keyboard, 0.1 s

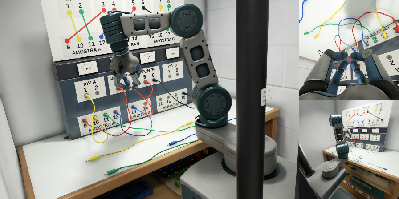R -101 216 984, 6 86 51, -61 -37 70, 19, tips 0 -19 157, 19 0 157, 0 19 158, -19 0 157. Base. Camera 441, -3 28 96, 99 10 0

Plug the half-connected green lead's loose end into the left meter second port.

> d23 w2 e4 x1
